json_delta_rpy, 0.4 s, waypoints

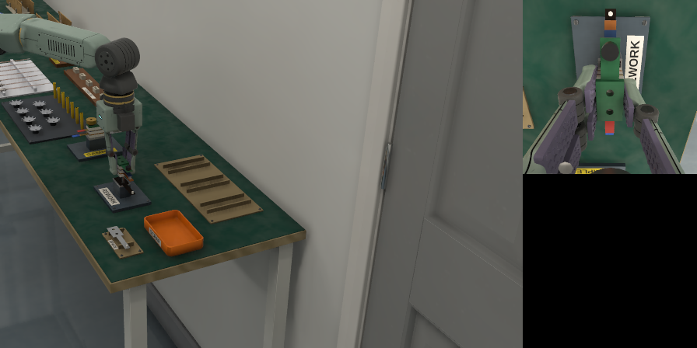R 645 -80 82, 0 0 -100, -100 8 0, 22. Camera -10 -1458 867, 53 71 -47, 82 -58 6

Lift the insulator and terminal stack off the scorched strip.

{"arm": {"position": {"x": 0.4, "y": 0.5, "z": 25.0}, "grip": 0.12}}
